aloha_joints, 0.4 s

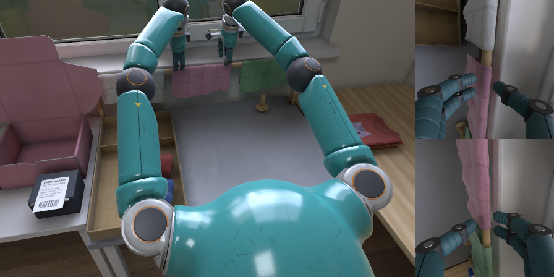R joints 147 33 -73 34 82 -94 33, 736 -80 255, 41 -2 -91, 91 -1 41, 24, tips 0 -21 146, 12 20 146, -12 20 147. L joints 151 37 -92 37 -80 88 32, 737 97 255, 41 1 -91, 91 0 41, 24, tips 0 21 146, 12 -20 146, -12 -20 147. Torso joints 263. Base. Camera -224 179 721, 74 -15 -65, -20 -98 0
[2.644, 0.648, -1.601, 0.654, -1.398, 1.535, 0.566, 0.19, 0.000, 0.021, 0.146, 0.012, -0.020, 0.146, -0.012, -0.020, 0.147, 2.559, 0.580, -1.270, 0.601, 1.432, -1.644, 0.577, 0.19, 0.000, -0.021, 0.146, 0.012, 0.020, 0.146, -0.012, 0.020, 0.147, 0.263, 0.000, 0.000, 0.000]

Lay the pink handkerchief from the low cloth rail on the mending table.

[2.628, 0.639, -1.601, 0.645, -1.402, 1.520, 0.564, 0.19, 0.000, 0.021, 0.146, 0.012, -0.020, 0.146, -0.012, -0.020, 0.147, 2.541, 0.577, -1.268, 0.602, 1.425, -1.628, 0.578, 0.19, 0.000, -0.021, 0.146, 0.012, 0.020, 0.147, -0.012, 0.020, 0.147, 0.263, 0.000, 0.000, 0.000]
